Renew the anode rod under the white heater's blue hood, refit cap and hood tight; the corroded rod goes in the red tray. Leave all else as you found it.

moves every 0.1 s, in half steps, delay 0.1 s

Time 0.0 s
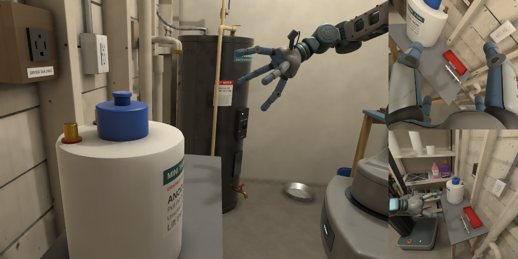C516 R544517453416550478482512598160t500407658i593500658m500593658r407500658e628465417

hold
R500496500
R500484500e500484500
R500466500e500466500
R500452500e500456500
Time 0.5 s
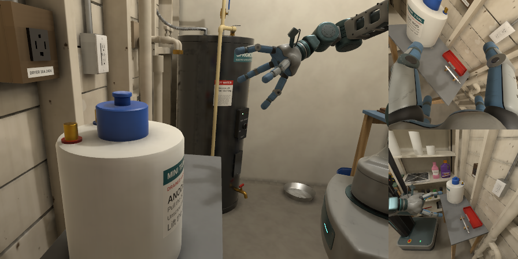C516 R544514453416550478482511598160t500407658i593500658m500593658r407500658e628464417

R500448500e500456498
R500452500e500458498
R500456500e500458500
R500458500e500458500
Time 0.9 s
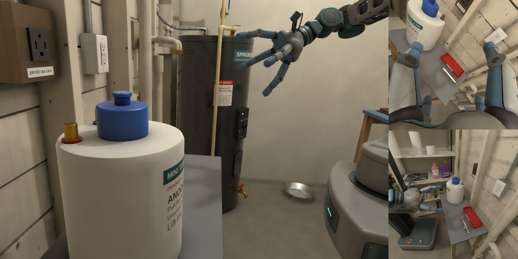C516 R544504453416550478482512598160t500407658i593500658m500593658r407500658e628455417

R500460500e500458500
R498462500e500458500
R500464500e500458502
R500474500e500462502
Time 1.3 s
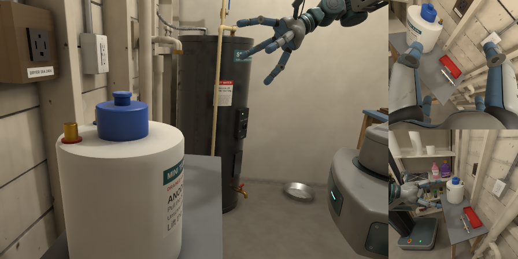C516 R544496453416550478482511598160t500407658i593500658m500593658r407500658e628446417

hold
hold
hold
hold
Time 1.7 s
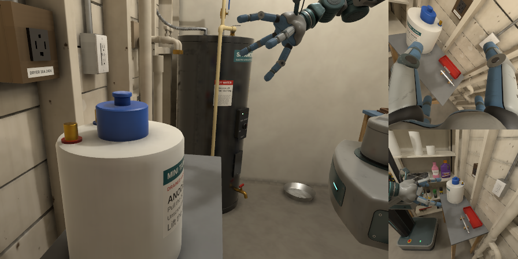C516 R544493453416550478482512598160t500407658i593500658m500593658r407500658e628441417

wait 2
R496500499
R483504494500500498500
R462508489497498494500
R441514480496498488500
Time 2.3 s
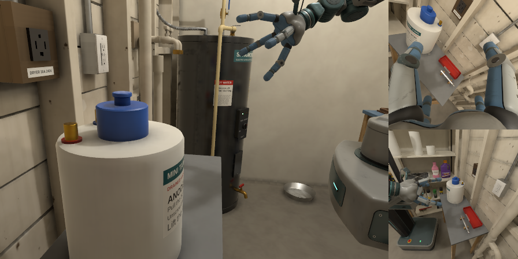C516 R543494452416550478482512598160t500407658i593500658m500593658r407500658e627441417

R419520471496500484500
R403522457495500482500
R391524441497500482500
R384526426497500482500
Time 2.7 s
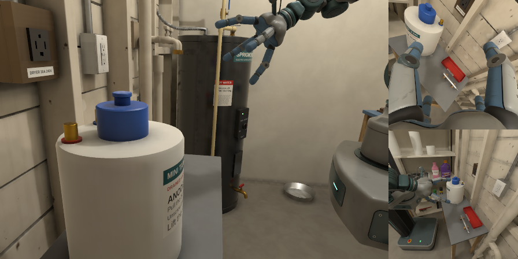C516 R527498446422558476482517597160t500407658i593500658m500593658r407500658e619440418

R384524409499502482500
R386520397502502484500
R395516386504502485500
R408510378507504489500
